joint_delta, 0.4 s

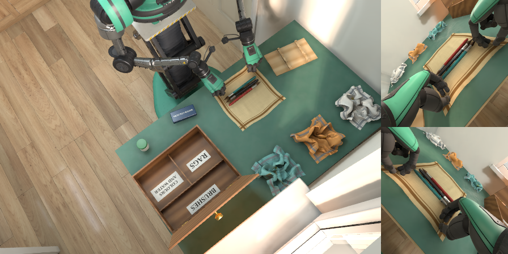R joints 3 13 -45 109 -10 -69 34, 374 13 815, 1 -1 -100, 96 26 1, 7, tips 15 38 123, 23 60 125, 6 60 125, -10 40 65, -21 39 59. L joints -13 40 -17 120 19 -54 19, 373 208 814, 0 1 -100, -96 26 0, 5, tips 15 -39 124, 23 -60 125, 6 -58 125, -10 -40 66, -21 -39 59. Torso joints 344. Base. Camera 946 -360 2203, -34 11 -93, 59 80 -12

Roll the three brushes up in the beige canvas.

R500500500500500500500493t503525490i498488496m499489495r500501496l501501496 L500500499498500501500495t502479491i499509497m500511495r500500496l501499496 B500500500
